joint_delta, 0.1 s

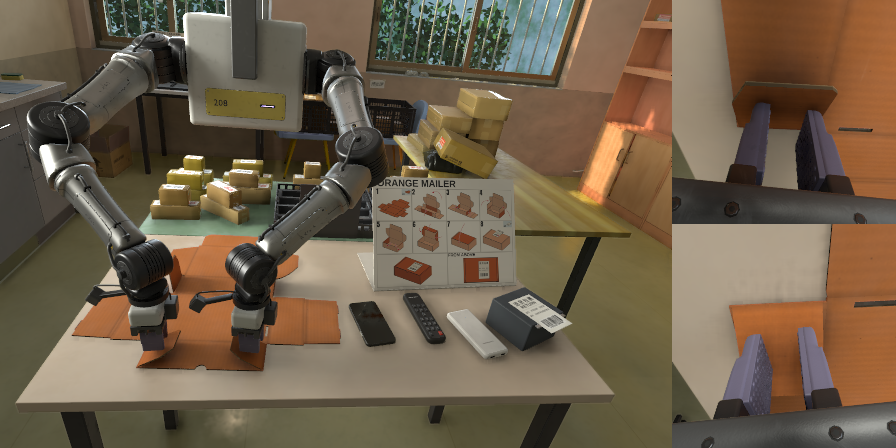R joints 73 18 -111 66 84 -60 -44, 582 -120 839, 0 0 -100, -99 -11 0, 24. L joints 73 11 -111 61 87 -61 -44, 585 68 841, -1 0 -100, -99 14 1, 24. Torso joints 434. Base. Camera 1216 137 1436, -88 11 -45, 7 99 9

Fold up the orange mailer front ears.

R486476488465506519492500 L485476486461509519488500 B500500500
